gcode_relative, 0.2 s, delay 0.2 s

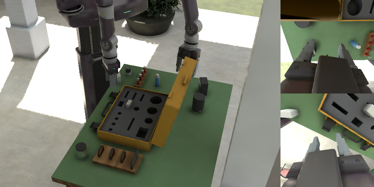R 347 -120 107, 1 -3 -100, 100 -9 1, 50. L 510 206 164, 9 -15 -99, -84 -54 1, 71. Base. Camera 1636 -635 1177, -68 36 -64, 47 88 0

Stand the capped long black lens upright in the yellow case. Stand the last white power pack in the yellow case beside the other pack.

T1 G91 G1 X-30.8 Y28.6 Z-9.7 A0.1 B-0.2 C-4.4 S50.1
T2 G91 G1 X37.4 Y0.4 Z-16.6 A-0.2 B0.0 C-0.8 S70.6
